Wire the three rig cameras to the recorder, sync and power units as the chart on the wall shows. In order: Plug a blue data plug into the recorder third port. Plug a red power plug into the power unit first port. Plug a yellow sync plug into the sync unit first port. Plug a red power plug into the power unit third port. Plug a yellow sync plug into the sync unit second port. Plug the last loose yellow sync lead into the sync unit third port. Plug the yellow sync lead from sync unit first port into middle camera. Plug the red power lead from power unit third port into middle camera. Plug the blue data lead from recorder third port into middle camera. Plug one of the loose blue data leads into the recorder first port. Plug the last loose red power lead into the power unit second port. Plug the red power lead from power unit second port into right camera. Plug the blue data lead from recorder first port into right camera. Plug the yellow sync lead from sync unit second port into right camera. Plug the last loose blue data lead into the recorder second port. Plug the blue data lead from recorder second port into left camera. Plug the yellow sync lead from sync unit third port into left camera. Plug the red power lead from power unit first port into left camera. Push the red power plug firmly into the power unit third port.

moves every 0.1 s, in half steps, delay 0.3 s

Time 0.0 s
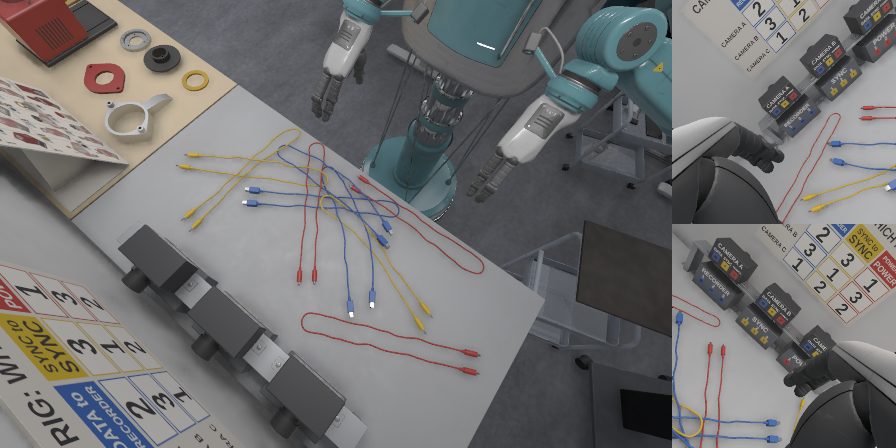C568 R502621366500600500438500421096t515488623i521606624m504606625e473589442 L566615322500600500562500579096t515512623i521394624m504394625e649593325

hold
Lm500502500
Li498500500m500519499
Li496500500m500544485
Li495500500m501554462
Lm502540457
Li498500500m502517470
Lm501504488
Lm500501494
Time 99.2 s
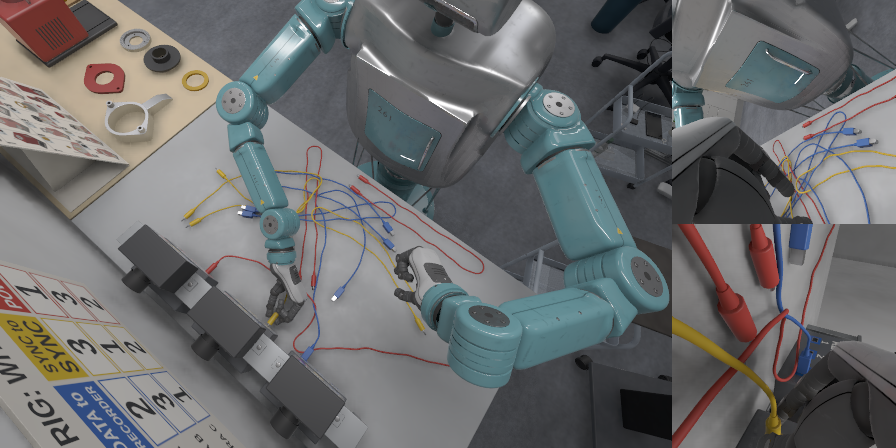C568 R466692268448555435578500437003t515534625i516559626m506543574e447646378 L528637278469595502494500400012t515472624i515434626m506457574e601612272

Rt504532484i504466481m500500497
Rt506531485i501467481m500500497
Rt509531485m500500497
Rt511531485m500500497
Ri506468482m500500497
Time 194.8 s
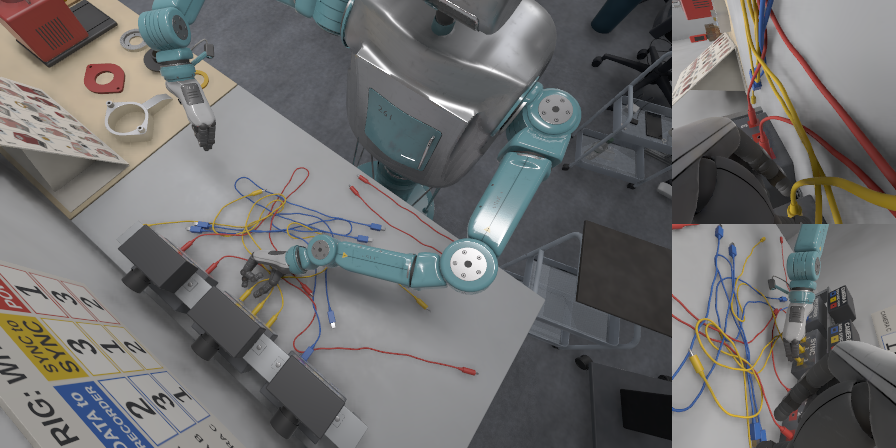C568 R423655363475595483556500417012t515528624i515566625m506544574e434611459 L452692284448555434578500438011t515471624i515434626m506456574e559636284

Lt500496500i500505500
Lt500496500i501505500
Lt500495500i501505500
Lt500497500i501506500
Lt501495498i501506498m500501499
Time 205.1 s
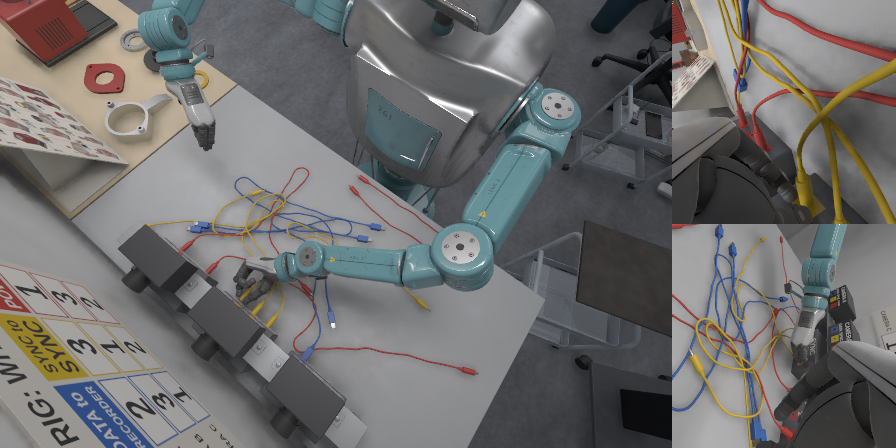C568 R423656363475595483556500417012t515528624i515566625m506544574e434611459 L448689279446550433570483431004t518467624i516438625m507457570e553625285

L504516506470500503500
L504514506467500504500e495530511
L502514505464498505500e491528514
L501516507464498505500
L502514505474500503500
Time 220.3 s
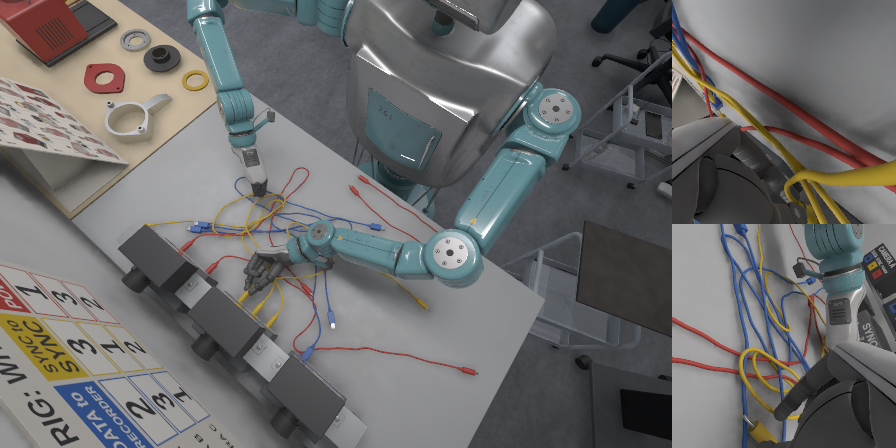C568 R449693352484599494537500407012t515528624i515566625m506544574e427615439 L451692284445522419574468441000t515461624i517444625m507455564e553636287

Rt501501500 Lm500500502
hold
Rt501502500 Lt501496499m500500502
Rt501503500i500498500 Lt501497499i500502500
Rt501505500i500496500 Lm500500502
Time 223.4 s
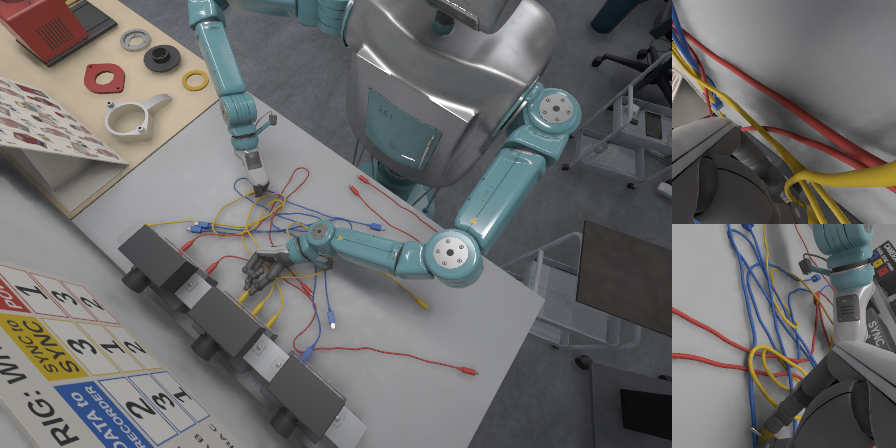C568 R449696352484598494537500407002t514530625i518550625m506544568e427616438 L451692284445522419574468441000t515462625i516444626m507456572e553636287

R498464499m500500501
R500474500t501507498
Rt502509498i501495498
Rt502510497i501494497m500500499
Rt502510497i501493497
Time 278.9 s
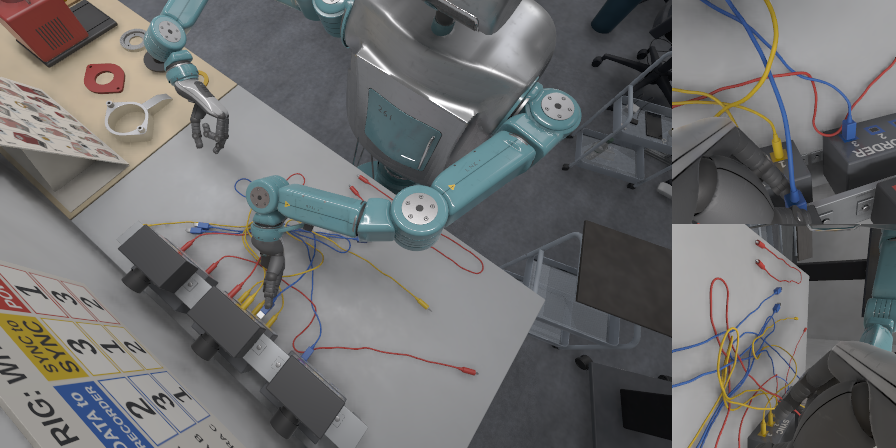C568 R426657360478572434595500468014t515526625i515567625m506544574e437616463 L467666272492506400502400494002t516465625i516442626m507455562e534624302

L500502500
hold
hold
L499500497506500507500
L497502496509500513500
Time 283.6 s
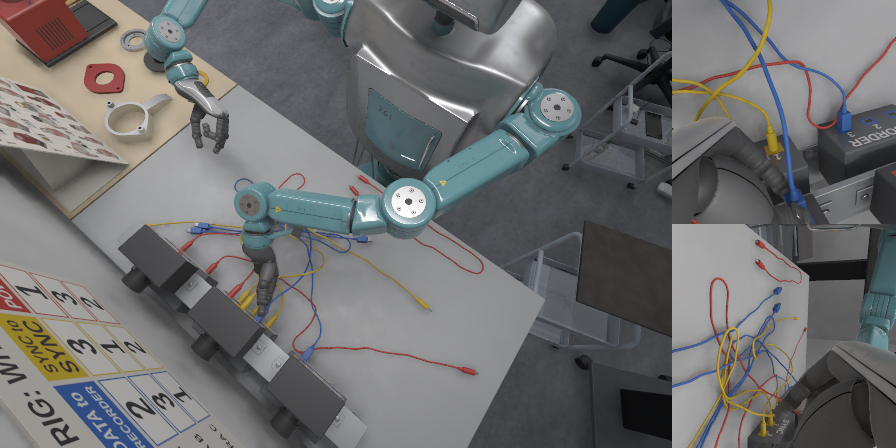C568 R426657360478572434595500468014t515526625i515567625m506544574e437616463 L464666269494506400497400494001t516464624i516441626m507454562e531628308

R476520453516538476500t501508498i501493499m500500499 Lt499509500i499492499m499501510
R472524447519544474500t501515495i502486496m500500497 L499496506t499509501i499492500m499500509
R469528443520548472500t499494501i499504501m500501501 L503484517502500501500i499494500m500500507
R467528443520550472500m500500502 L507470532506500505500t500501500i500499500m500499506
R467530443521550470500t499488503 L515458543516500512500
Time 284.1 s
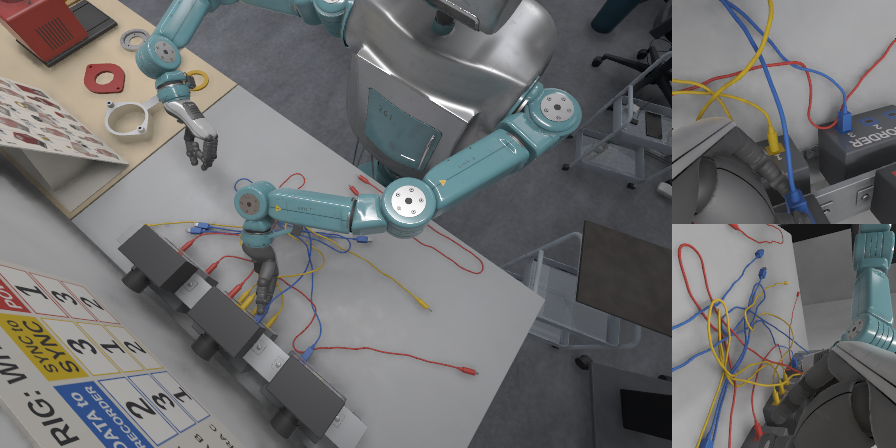C568 R420662350475582448584491446000t516536623i516559624m506543573e432621454 L464666269494506400497400495009t515470624i515436625m506457570e531628308

R468532445521550470500 L524446547527500522500e534468447
R468536445521550470500e488504428 L546440544539502530500e557462425
R470538446521550470500 L565438540545502535500m500500499e581464412
R472540451520548472500 L586442530551502537500m500500498e604476407
R472544456519546474500 L600450518553502538500e623500412
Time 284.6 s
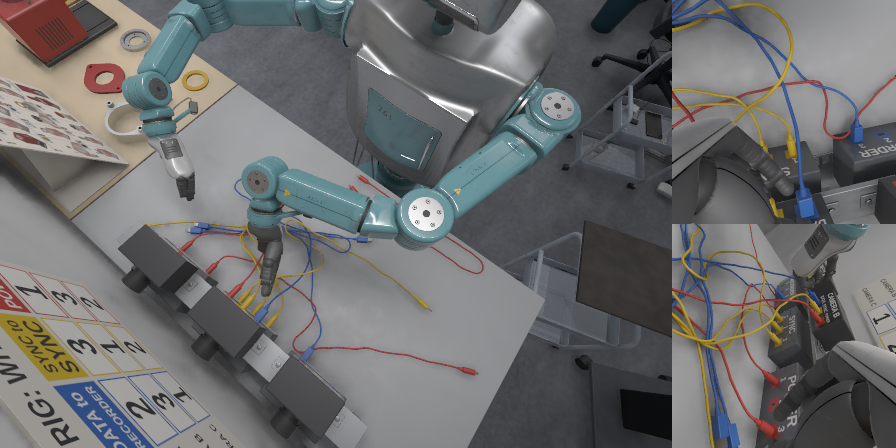C568 R412671336483595476548486413010t515529624i515565625m506543574e427626437 L468657279491520402509403479013t515473624i515433625m506456577e535623301

R478544463518542475500 L608462505553502538500m500500498
R484540473516536481500 L613472494553502538500
R488540483510524487500 L617484487553502538500
R493538488505514494500 L616494480553502538500e685560484
R498526495 L613506476551502537500
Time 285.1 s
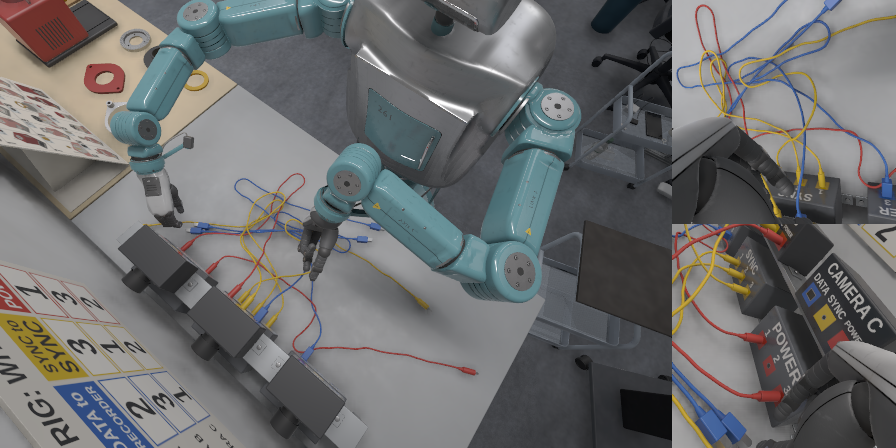C568 R405682325502600497506497400011t515528624i515565625m506543574e426628417 L491645285474555421537430439013t515473624i515433625m506456575e564621278

L608514474549502537500
R499500502500500500500 L594522474544502534500
L576532476537502529500
R500500500 L553542481525502518500
L535546486512500508500
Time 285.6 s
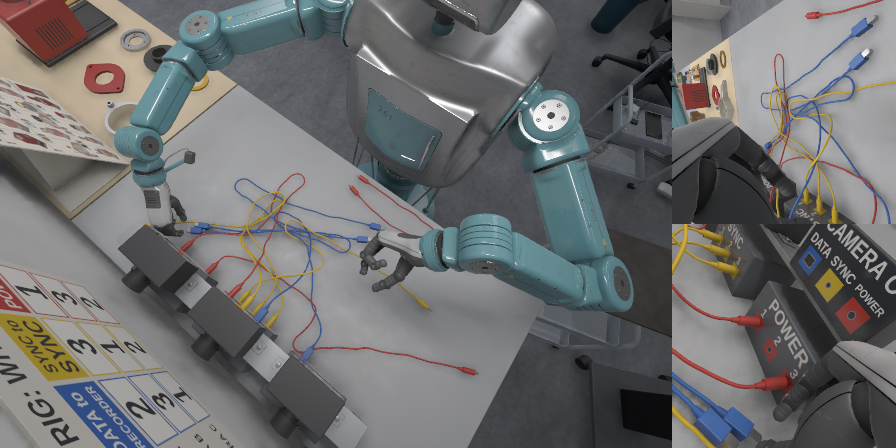C568 R404688323507600500497500400011t515528624i515565625m506543574e427631412 L519646281450572452551480417013t515473624i515434625m506456575e612634276

L519532493505500503500
L505512498502500501500
L500502500
hold
R501502498
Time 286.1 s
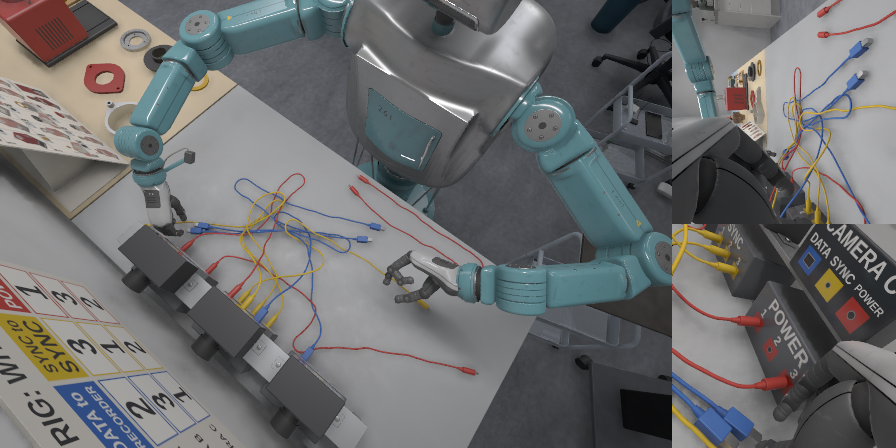C568 R404688323507600500497500400011t515528624i515565625m506543574e427631412 L530655278441572464552500414013t515473624i515434625m506456575e636633287

R506514496
R510528494
R507532494
R503530499498500499500
R499522502
R500514500
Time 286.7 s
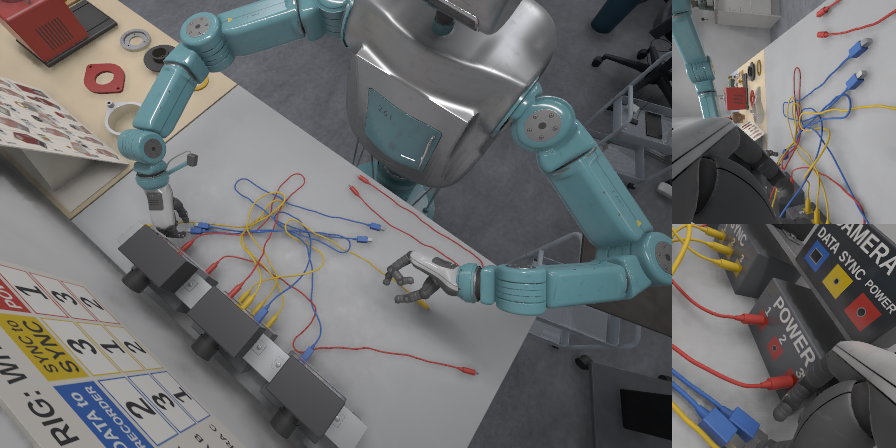C568 R405691322507600500497500400011t515528624i515565625m506543574e428632411 L530655278441572464552500414013t515473624i515434625m506456575e636633287

hold
hold
hold
hold
R504500502
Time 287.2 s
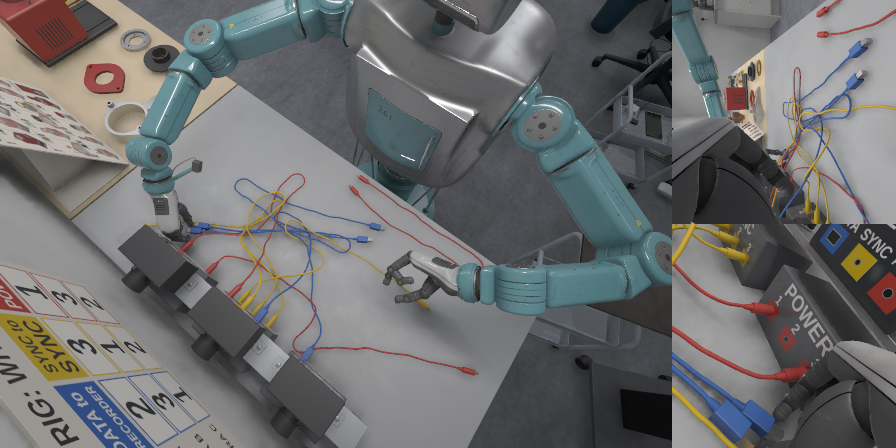C568 R406696322507600499497500400011t515528624i515565625m506543574e429635410 L530655278441572464552500414013t515473624i515434625m506456575e636633287

R510500502
R514500502
R511500501
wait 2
Rt500503500i500498500
Rt500505500i500496500
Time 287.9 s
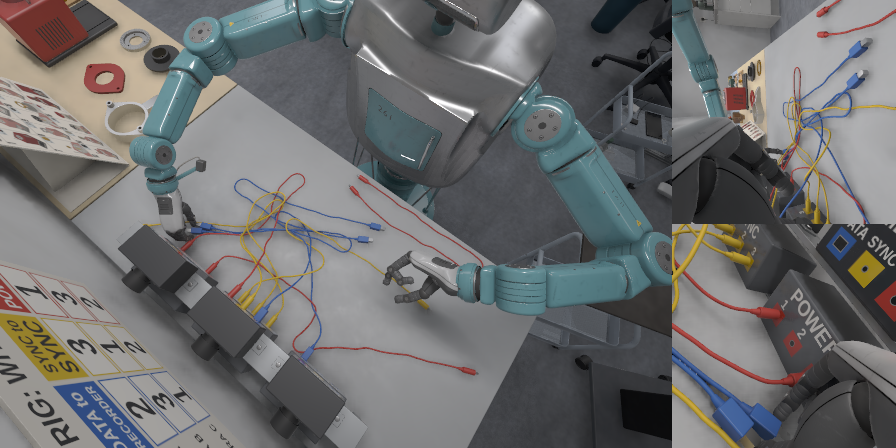C568 R408696322507600499497500400011t515528624i515565625m506543574e428634412 L530655278441572464552500414013t515473624i515434625m506456575e636633287

Rt500505500i500496500
Rt500505500i500496500
Rt501504500i501495500
Rt501500500i500499500
Rt501509497i501491497m500500499
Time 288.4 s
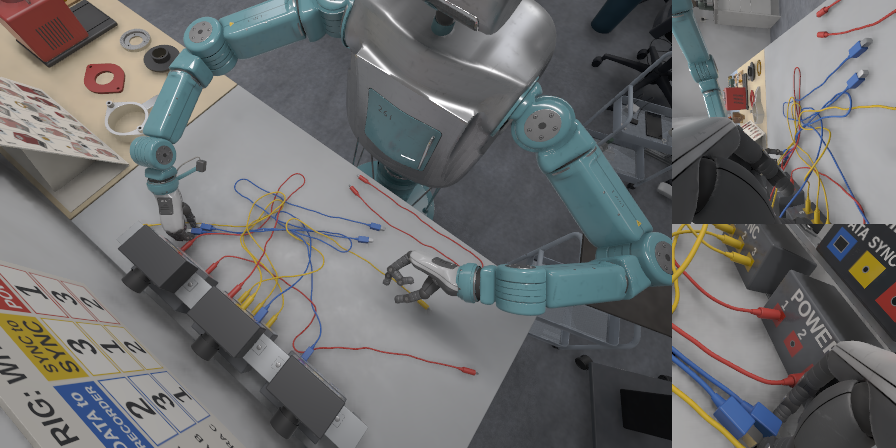C568 R408696322507600499497500400005t515532624i515562625m506543574e428634412 L530655278441572464552500414013t515473624i515434625m506456575e636633287

Rt502518493i503483493m500500497
Rt503524490i504477490
Rm500500497
Rt502516494i500483493m500500497
Rt504508498i494490496m500500497
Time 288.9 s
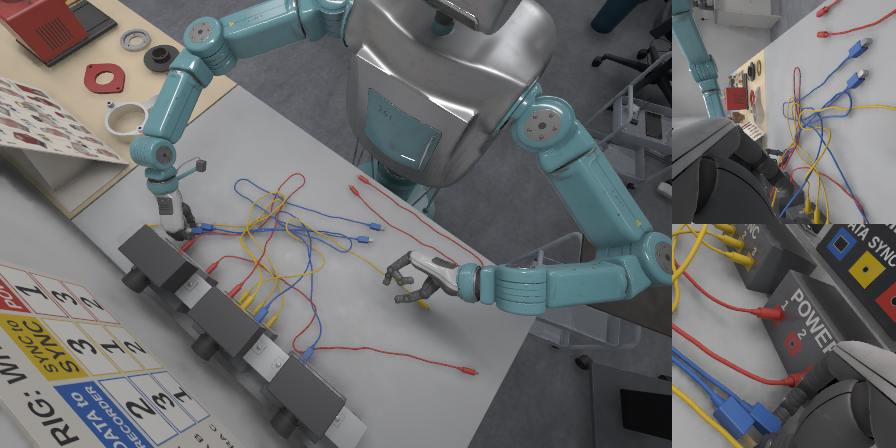C568 R408696322507600499497500400002t515535624i516559625m507543573e428634412 L530655278441572464552500414013t515473624i515434625m506456575e636633287

Rt506507498m500500497
R500500500t507509498i499490497m500500497
Rt505511497m500500497
hold
Rt502511497m500501497
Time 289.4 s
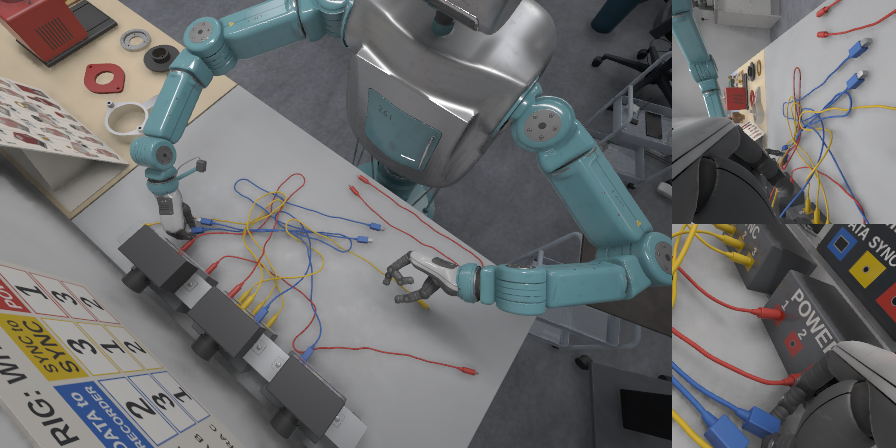C568 R408696322507600499497500400002t514535624i517559625m507543568e428634412 L530655278441572464552500414013t515473624i515434625m506456575e636633287

R500496500
R500492500
R500484500
R500474500
R500466500
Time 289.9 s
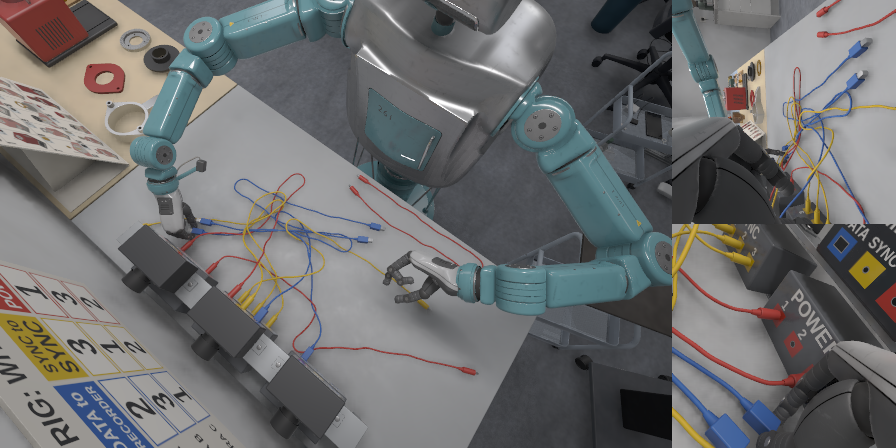C568 R408696322507600500497500400002t517534624i516560626m507544563e428634412 L530655278441572464552500414013t515473624i515434625m506456575e636633287

R500464500
R500474500t500511496m500501500
hold
hold
hold
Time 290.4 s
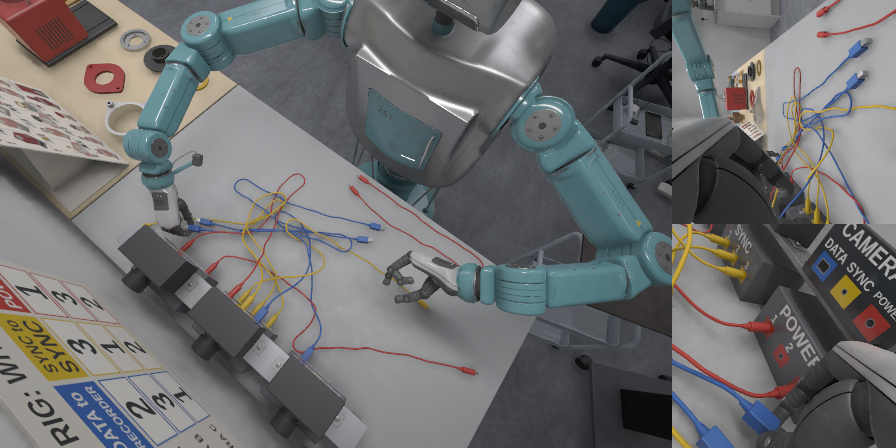C568 R408690322507600499497500400002t517535624i516560626m507544563e427631413 L530655278441572464552500414013t515473624i515434625m506456575e636633287

R513486506496500500500i502488496e495488520 L483502516502502501500t500501500i500499500
R532474513490502502500t502512496 L462506533505504503500
R553468523477504502500 L443508550514510507500
R569470533463506503500i501488495 L434510560523518513500
R580472538456506504500t502513496i502486495 L429510561528522516500
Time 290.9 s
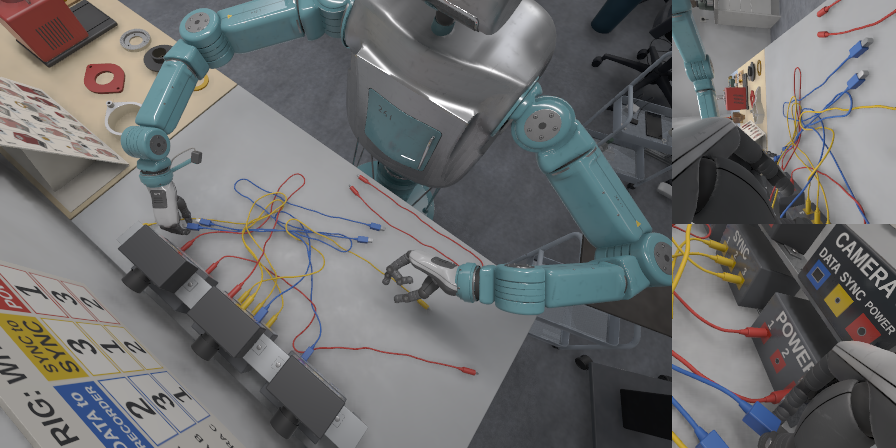C568 R408688322507600499497499400003t516535624i516560626m507545563e427630414 L529655278441572464552500414013t515473624i515434625m506456575e635634286

R585476536456506504500t502517494i503483493 L430510560529522514500
R582480532460504501500t502519493i503480492 L437510554527520513500
R571482527464504501500t502522491i503478490 L447510546523516513500
R563486526469504501500t503523491i504477490 L452510541519514511500e450534507
R560488524471504502500t502516495i503484494m500500499 L452510541520516509500
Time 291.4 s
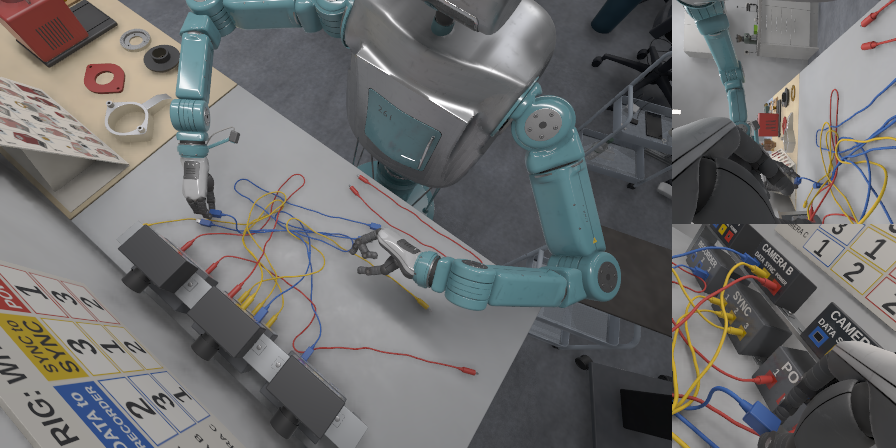C568 R426679329502595467492468406002t516535624i517559625m507545563e428629439 L511658295430571490537523410014t515474624i516433625m506456575e618648284

R560488524470504503500t502511497i501488496 L446512543522516510500
R560490524468504502500e540550546 L443514546522516510500
R557490525472504502500t502515495i502486495e539544539 L438514552524518514500
R553490523479502501500t502518493i503483493e535536530 L427516561528522516500
R537494515488502501500t502521492i503480492e525526521 L421520564530524516500
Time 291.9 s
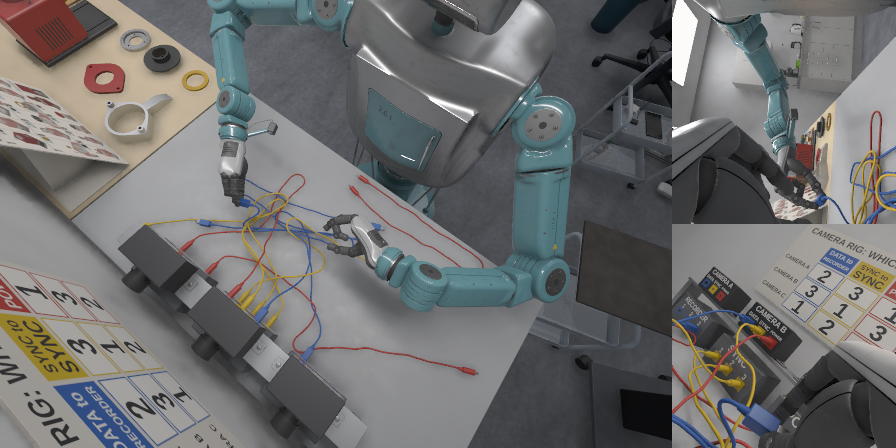C568 R444674335499581441490441420003t515535624i516559625m507545562e436638454 L497660307424563514520544412014t515474624i516433625m506456575e603659286

R517496506t502523491i504478491 L420522562531524515500
Rt503525490i505475489 L430522555525518512500
R500502500t503527489i505474488 L441520545514510507500
L461514530
L483506512500500500500
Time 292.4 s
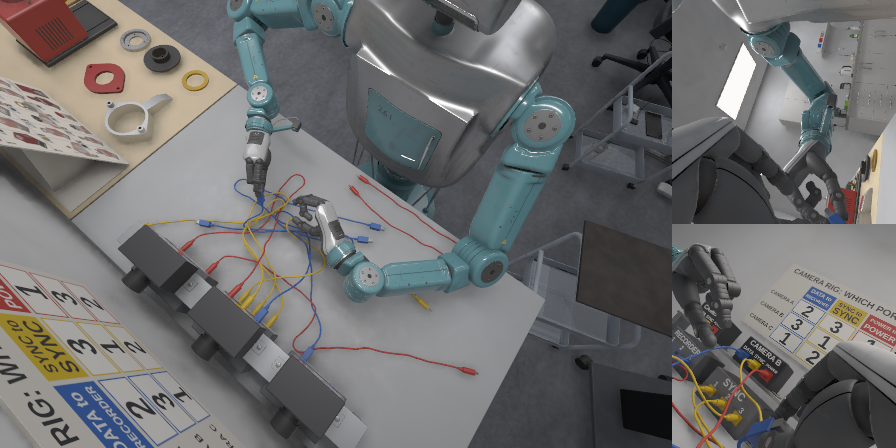C568 R455671339496570429489429430002t516535624i516559625m507545562e443646461 L477664324422545545495566425014t515474624i516433625m506456575e578670298

hold
L501500498
hold
hold
hold
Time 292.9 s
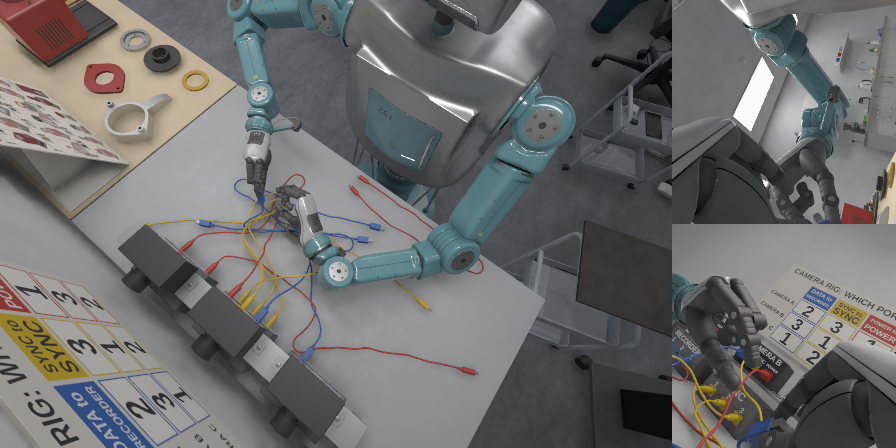C568 R455672339496571429490429430002t516535624i516559625m507545562e443646461 L469667331423539551490571430014t515474624i516433625m506456575e568671304

hold
hold
hold
hold
hold
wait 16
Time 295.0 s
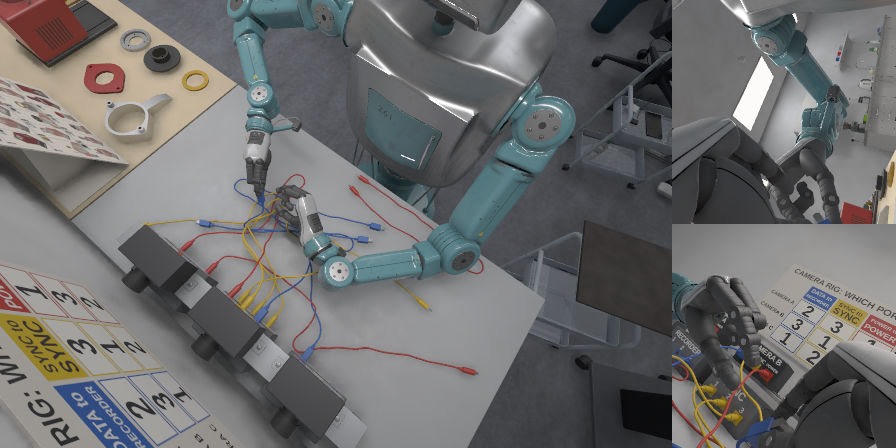C568 R455672339496571429490429430002t516535624i516559625m507545562e443646461 L469667331423539551490571430014t515474624i516433625m506456575e568671304

hold
hold
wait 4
L518498484
L540494466500498500500e539498479
L562492450497492492500e567496465
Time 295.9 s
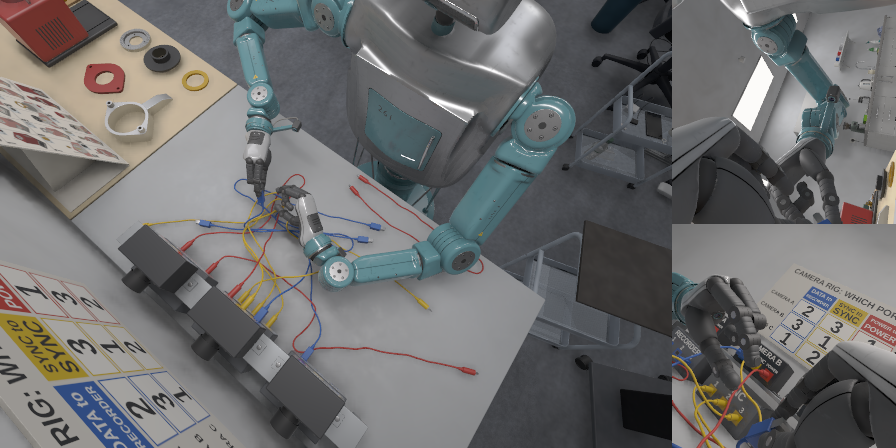C568 R455672339496571429490429430002t516535624i516559625m507545562e443646461 L469667331423539551490571430014t515474624i516433625m506456575e568671304

L572490441493484481500e590492459
L579488436491478476500e603484456
L583486433491474476500e608472458
L585486434492474474500
L583486433490474473500
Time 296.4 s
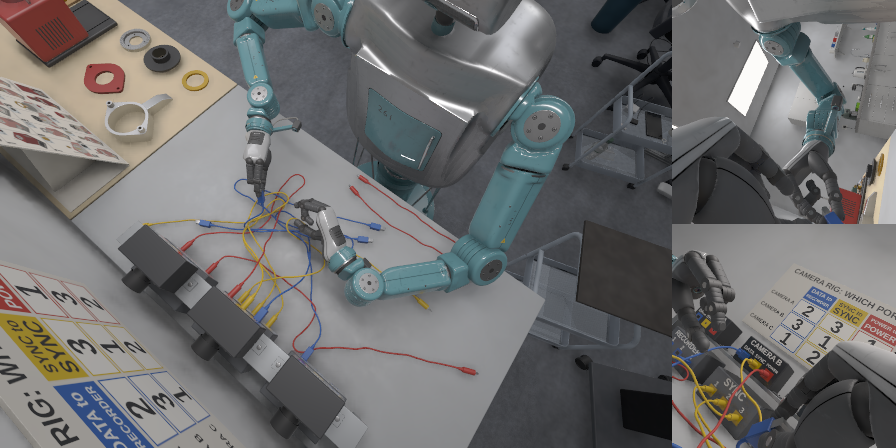C568 R455672339496571429490429430002t516535624i516559625m507545562e443646461 L482666320423547543502569428014t515474624i516433625m506456575e582670297

L581486432490474473500
L581488432490474473500e594436478
L583488433490474473500
L581486432490474473500
L581488432490474473500
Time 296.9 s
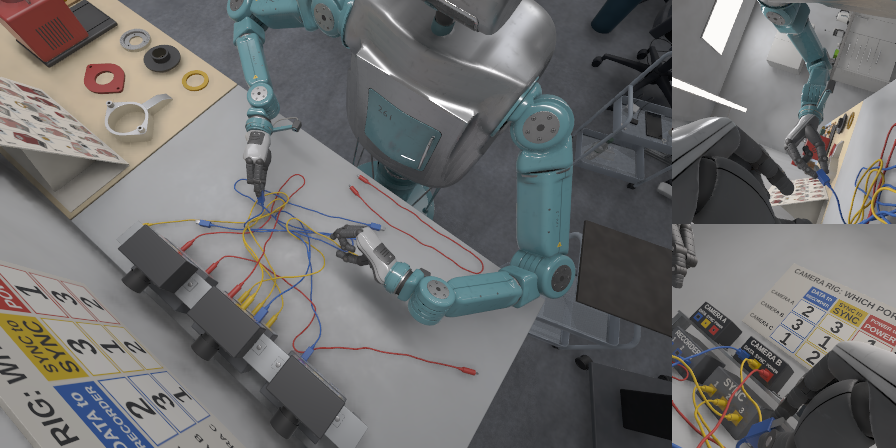C568 R455672339496571429490429430002t516535624i516559625m507545562e443646461 L505663301429568519536558427014t515474624i516433625m506456575e609660288

L581488432490474473500
L581488432490474473500
Rt502527488 L581488432490474473500
L579488431490474473500
L579488431491474472500
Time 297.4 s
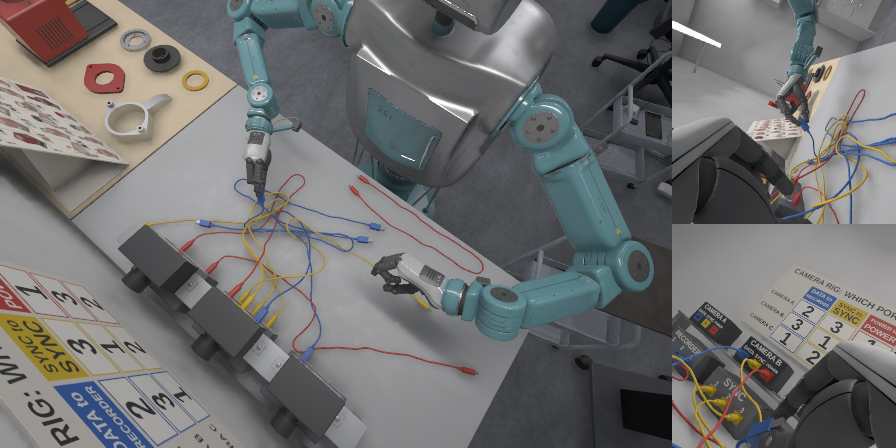C568 R455672339496571429490429430002t516535624i516559625m507545562e443646461 L527660281446584497565539435014t515474624i516433625m506456575e631641287

L579488431491474472500
L579490431490474473500
L579490431490474473500
L576490434491476476500
L568492441494486484500
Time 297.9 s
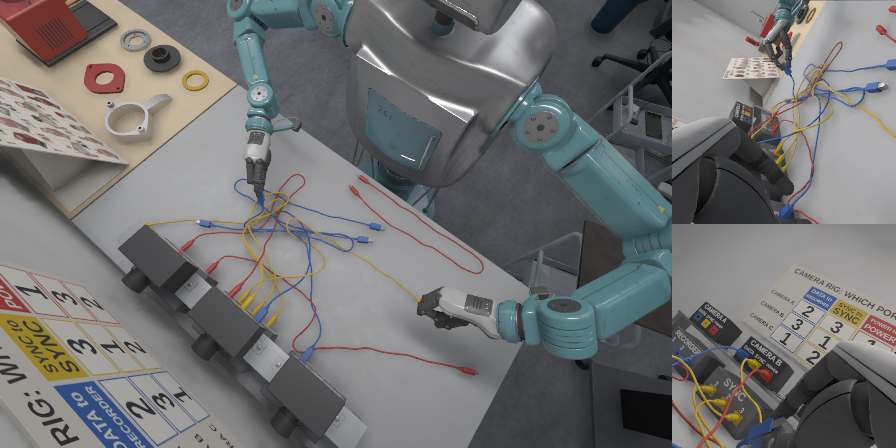C568 R455672339496571429490429430002t513535624i516559625m507545562e443646461 L547657264469593481584517449014t515474624i516433625m506456575e644624290

L559494450496494494500
Rt506526489 L534496470
L511498490
hold
hold
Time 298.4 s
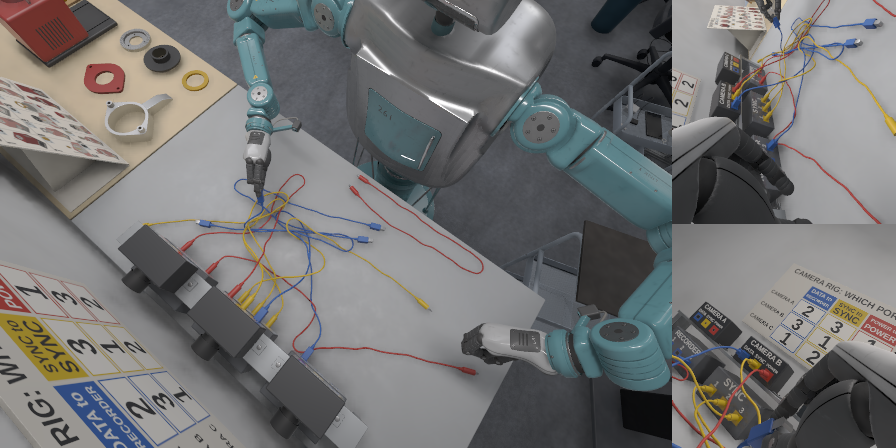C568 R455672339496571429490429430001t512536624i516559625m507545562e443646461 L568655247489595471593500464014t515474624i516433625m506456575e648616294

hold
Rt506527488
hold
hold
R492506507502500492500
R482514514504502482500
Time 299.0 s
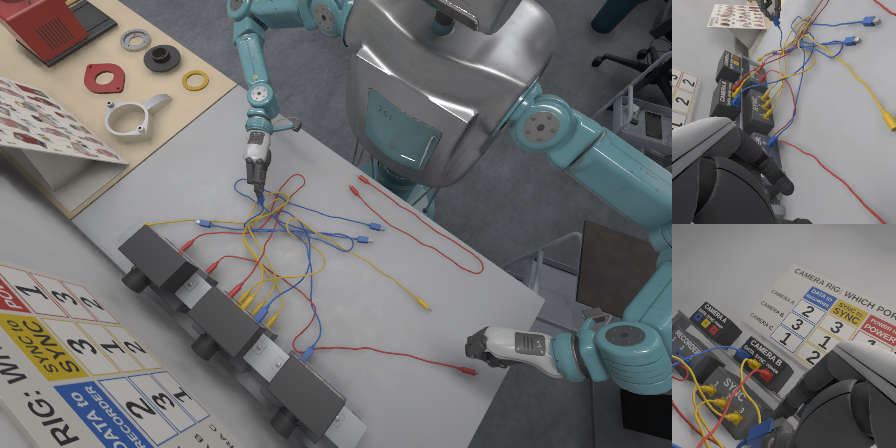C568 R455672339496571429490429430002t514535624i516559625m507545562e443646461 L568655246489595471593500463014t515474624i516433625m506456575e648615294

R474520517507504470500
R472522518512504461500
R467526518514504451500
R464528520518506444500
R465532523517506442500
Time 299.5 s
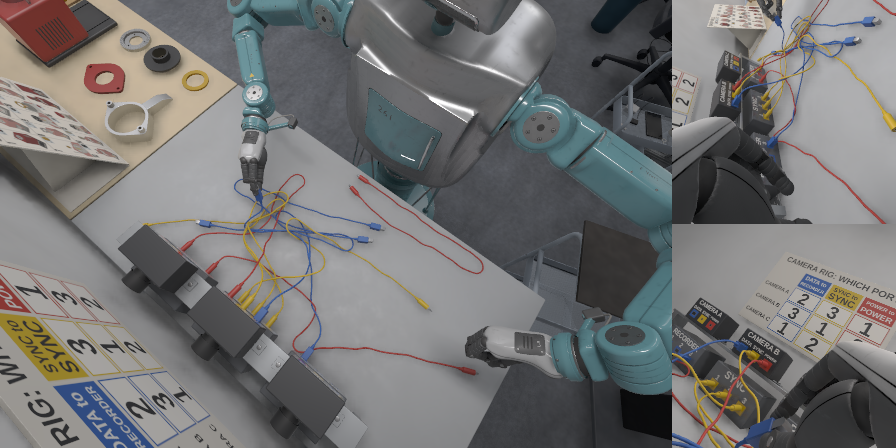C568 R452674342504573431480433428002t515535624i516559625m507545562e443644463 L568655246489595471593500463014t515474624i516433625m506456575e648615294

R466534521517506442500
R466536519516504443500
R467536518517504446500
R474536518517506450500
R477534516515506454500e489496481
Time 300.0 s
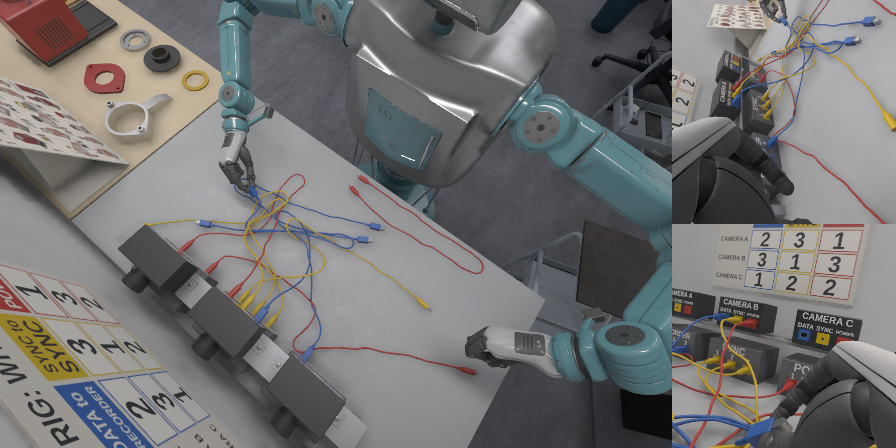C568 R445682348538571441450462422002t515535624i516559625m507545562e439634462 L568655246489595471593500463014t515474624i516433625m506456575e648615294

R486534511511502468500
R494532508507500481500
R496518503
R499506502501502498500
R500500500
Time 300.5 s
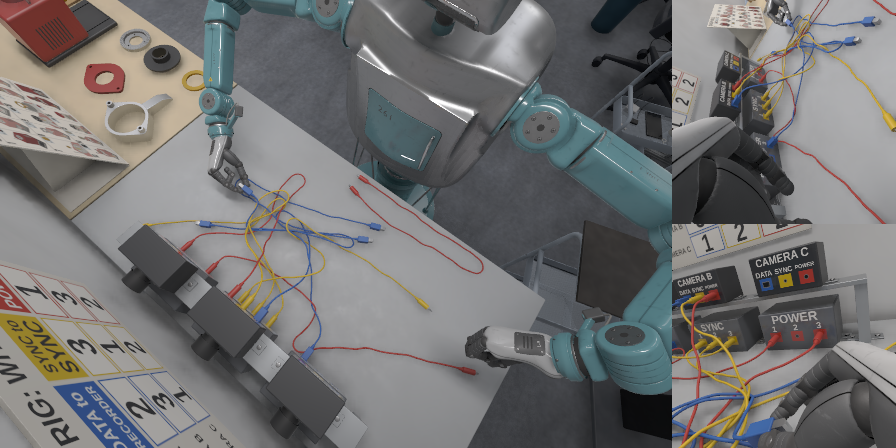C568 R439691352564556447438497422002t516535624i516559625m507545562e435630457 L568655246489595471593500463014t515474624i516433625m506456575e648615294

hold
Rt503522491i503479491
Rt501509497i501492497
Rt499500500i501500500
Rt499499500i500501500
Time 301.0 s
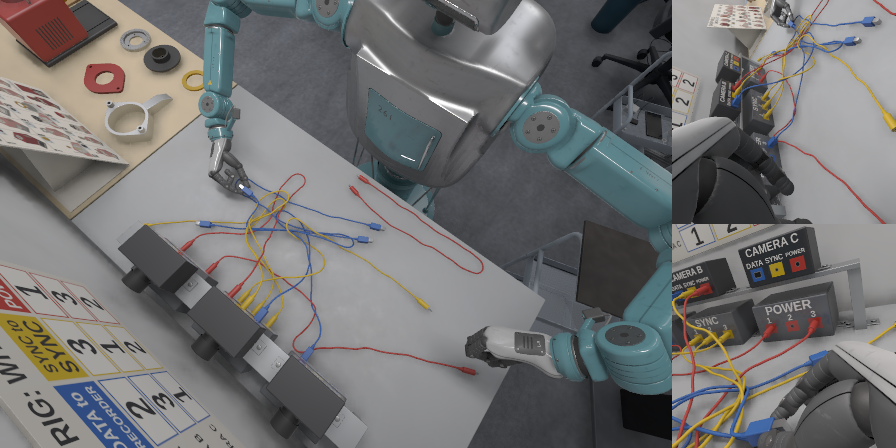C568 R439693352565555447437500422002t516535624i516559625m507545562e435631457 L568655246489595471593500463014t515474624i516433625m506456575e648615294

Rt500498500i500501500
Rt500498500i500502500
Rt500495500i500505500m500500501
Rt500495500i500506500m500499505
Rm500498508
